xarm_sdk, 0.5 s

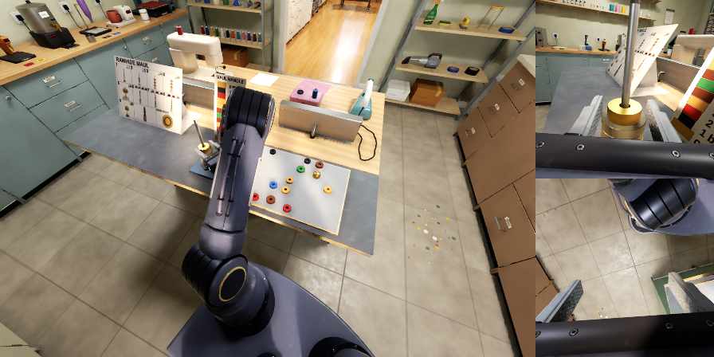R 179 -279 350, 0 0 -100, 0 100 0, 110. L 368 583 121, 14 99 0, 99 -14 0, 55. Camera 33 44 653, 51 36 -78, 57 -82 0
right.set_servo_cartesian([179.0, -278.8, 349.8, -179.9, -0.1, -180.0])
right.set_gripper_position(850)
left.set_servo_cartesian([367.9, 583.4, 120.7, -39.6, -89.9, -58.3])
left.set_gripper_position(424)

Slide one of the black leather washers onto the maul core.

right.set_servo_cartesian([178.9, -279.4, 349.7, -180.0, -0.1, -180.0])
left.set_servo_cartesian([414.9, 497.2, 110.4, -179.6, -79.6, 80.4])
left.set_gripper_position(377)
